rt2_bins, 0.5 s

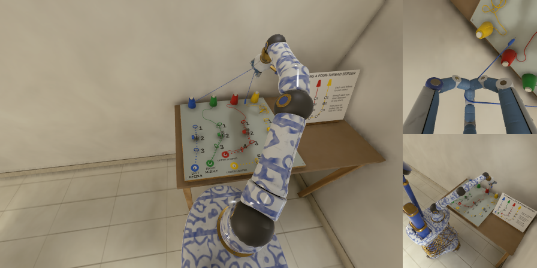R 775 -264 1033, 63 -16 -76, -11 95 -30, 0, tips 0 -7 133, 6 4 134, -7 4 133. Base. Head -6 51. Camera 16 143 1456, 62 -7 -78, -11 -99 0

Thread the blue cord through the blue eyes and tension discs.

0 125 131 151 129 125 130 255 128 128 128 128 128 128 128 128 128 128 128 128 128 128
